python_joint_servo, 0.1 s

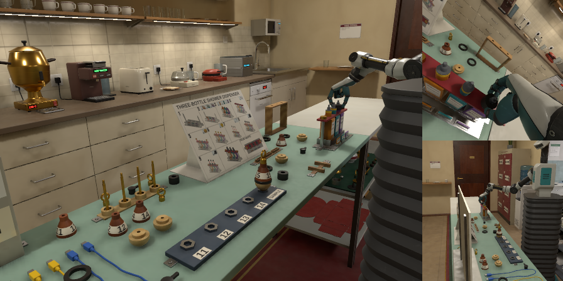R joints 39 28 57 42 -67 -33, 593 -446 164, 1 0 -100, 96 27 1, 28, tips 15 25 124, 25 69 125, 6 68 125, -10 40 63, -21 39 56. Torso joints 459. Base. Camera -240 923 459, 77 -56 -29, -60 -80 -3
arm.servo_j([0.675, 0.496, 0.997, 0.730, -1.165, -0.584])
arm.gripper.move(0.028)
arm.move_thumb(0.015, 0.025, 0.124)
arm.move_index(0.025, 0.069, 0.125)
arm.move_middle(0.006, 0.068, 0.125)
arm.move_ring(-0.010, 0.040, 0.063)
arm.move_little(-0.021, 0.039, 0.056)
torso.move(0.459)
base.move(0.000, 0.000, 0.000)

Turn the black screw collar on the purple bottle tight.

arm.servo_j([0.661, 0.492, 1.018, 0.707, -1.157, -0.536])
arm.gripper.move(0.014)
arm.move_thumb(0.020, 0.064, 0.108)
arm.move_index(0.021, 0.047, 0.118)
arm.move_middle(0.006, 0.047, 0.117)
arm.move_ring(-0.010, 0.040, 0.060)
arm.move_little(-0.020, 0.040, 0.054)
